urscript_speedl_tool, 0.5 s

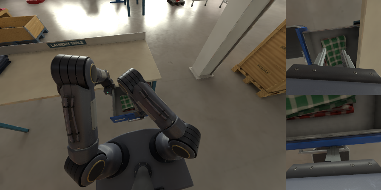R -16 844 315, -4 98 19, 98 0 20, 0. L -252 650 441, -2 99 13, -2 -13 99, 44. Base. Head -12 57. Camera 1568, 0 84 54, 100 0 0

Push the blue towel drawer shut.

speedl(in_tool([0.044, 0.000, 0.009, 0.01, 0.16, -0.01]), a=5) # right
rq_move(255) # right
speedl(in_tool([0.000, -0.001, -0.001, 0.00, 0.00, 0.00]), a=5) # left
rq_move(154) # left
set_base([-0.001, 0.000, 0.000])
set_head([0.00, 0.00])
